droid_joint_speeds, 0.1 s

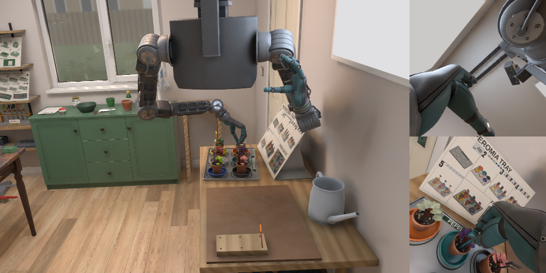R joints -26 23 -112 97 -56 -52 29, -282 75 1039, 10 7 -99, -8 99 6, 0, tips 15 42 124, 21 55 126, 3 56 125, -13 49 121. L joints -48 16 16 138 -2 71 77, 234 227 1481, 34 -84 42, -1 -45 -89, 96, tips 15 12 123, 21 -106 124, 4 -106 125, -13 -107 122. Torso joints 676. Base. Camera 1347 162 1688, -92 -15 -36, -14 99 -4

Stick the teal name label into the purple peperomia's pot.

[0.00, 0.00, 0.00, 0.00, 0.00, 0.00, 0.00, 1.00, -0.018, -0.156, 0.075, 0.008, 0.094, 0.040, -0.009, 0.055, 0.020, 0.000, 0.000, 0.000, 0.00, 0.00, 0.00, 0.00, 0.00, 0.00, 0.00, 0.00, 0.000, 0.000, 0.000, 0.000, 0.000, 0.000, 0.000, 0.000, 0.000, 0.000, 0.000, 0.000, 0.000, 0.000, 0.000, 0.00]
